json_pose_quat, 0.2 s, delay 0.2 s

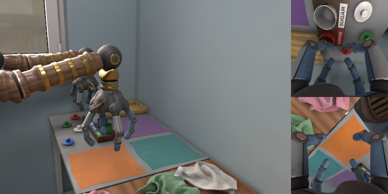R 602 -79 939, 0 0 -100, -14 99 0, 110, tips 0 -65 179, 65 0 178, 0 65 178, -64 0 179. L 571 461 884, -3 21 -98, -52 -84 -16, 56, tips 0 38 178, 37 0 178, 0 -38 178, -37 0 178. Base. Camera 447 -871 1341, 32 90 -30, 95 -33 3
{"right": {"position": [0.602, -0.079, 0.939], "rotation": [0.001, -0.073, 0.997, 0.001], "gripper": 0.110, "thumb": [0.000, -0.065, 0.179], "index": [0.065, 0.000, 0.178], "middle": [0.000, 0.065, 0.178], "ring": [-0.064, 0.000, 0.179]}, "left": {"position": [0.571, 0.461, 0.884], "rotation": [0.097, -0.958, 0.265, 0.042], "gripper": 0.056, "thumb": [0.000, 0.038, 0.178], "index": [0.037, 0.000, 0.178], "middle": [0.000, -0.038, 0.178], "ring": [-0.037, 0.000, 0.178]}, "base": [0.000, 0.000, 0.000]}

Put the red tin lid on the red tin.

{"right": {"thumb": [0.000, -0.064, 0.179], "ring": [-0.064, 0.000, 0.178]}, "left": {"position": [0.541, 0.474, 0.874], "rotation": [0.092, -0.968, 0.231, 0.037], "gripper": 0.049, "thumb": [0.000, 0.033, 0.179], "index": [0.035, 0.000, 0.179], "middle": [0.000, -0.035, 0.179], "ring": [-0.034, 0.000, 0.179]}}
